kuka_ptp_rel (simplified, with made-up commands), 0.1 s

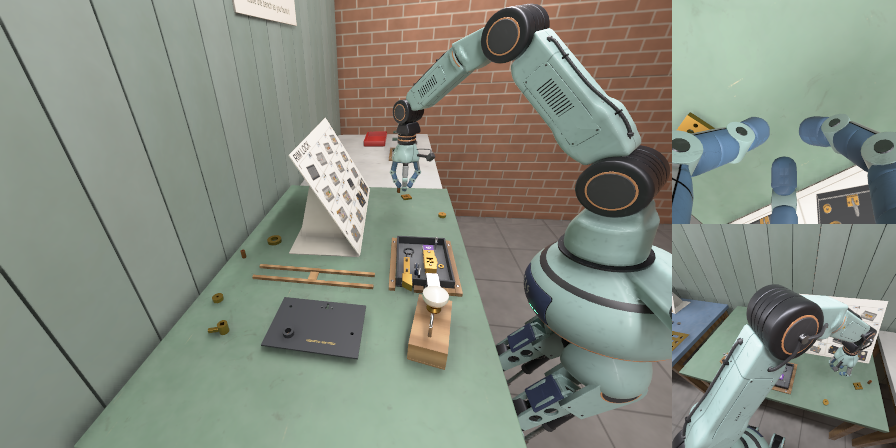R joints 41 32 91 7 52 -76, 393 -356 104, -1 1 -100, 87 50 0, 24, tips 0 -20 147, 17 10 147, -17 10 147. Torso joints 274. Base. Camera 411 672 524, 20 -85 -49, -98 -20 -6

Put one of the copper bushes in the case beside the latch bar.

PTP_REL {A1 1.80, A2 3.06, A3 -5.39, A4 0.23, A5 2.43, A6 0.75}
GRIP(23.6)
